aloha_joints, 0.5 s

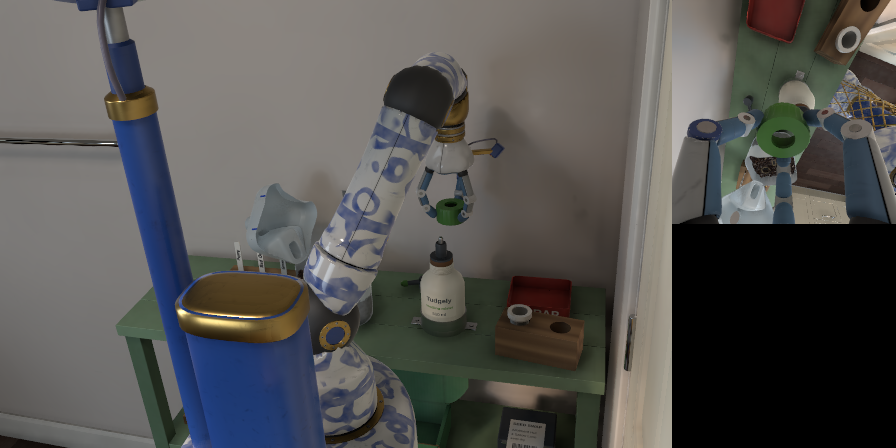R joints 50 31 51 91 -25 71 -162, 519 -115 248, 0 0 -100, -97 23 0, 51, tips 0 -34 146, 28 16 146, -30 17 146. Torso joints 536. Base. Camera -772 -336 900, 84 30 -45, 29 -95 -10
[0.874, 0.533, 0.888, 1.581, -0.431, 1.238, -2.820, 0.36, 0.000, -0.034, 0.146, 0.028, 0.016, 0.146, -0.030, 0.017, 0.146, 0.536, 0.000, 0.000, 0.000]

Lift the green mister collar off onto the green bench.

[0.679, 0.793, 0.701, 1.353, -0.523, 1.181, -2.510, 0.25, 0.000, -0.019, 0.142, 0.011, 0.006, 0.139, -0.009, 0.004, 0.138, 0.536, 0.000, 0.000, 0.000]
